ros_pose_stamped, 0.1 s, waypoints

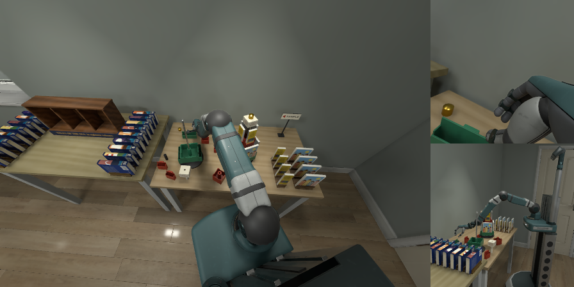R 809 54 109, 43 30 -85, 88 -34 33, 23, tips 15 28 124, 21 65 125, 4 66 126. Base. Head -19 50. Camera 13 148 873, 60 -21 -77, -32 -95 0
pose: {position: {x: 0.8093, y: 0.0537, z: 0.1087}, orientation: {x: 0.773, y: 0.572, z: 0.273, w: 0.011}}
gripper: {position: 0.0231}
thumb: {thumb_x: 0.0150, thumb_y: 0.0277, thumb_z: 0.1244}
index: {index_x: 0.0212, index_y: 0.0655, index_z: 0.1252}
middle: {middle_x: 0.0042, middle_y: 0.0662, middle_z: 0.1257}
base: {forward: 0.0000, left: 0.0000, turn_left: 0.000}
head: {pan: -0.327, tilt: 0.878}

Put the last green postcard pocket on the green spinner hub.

pose: {position: {x: 0.8179, y: 0.0656, z: 0.1012}, orientation: {x: 0.773, y: 0.572, z: 0.273, w: 0.011}}
gripper: {position: 0.0225}
thumb: {thumb_x: 0.0153, thumb_y: 0.0286, thumb_z: 0.1241}
index: {index_x: 0.0212, index_y: 0.0660, index_z: 0.1260}
middle: {middle_x: 0.0040, middle_y: 0.0668, middle_z: 0.1254}
base: {forward: 0.0003, left: 0.0000, turn_left: -0.001}
head: {pan: -0.340, tilt: 0.878}
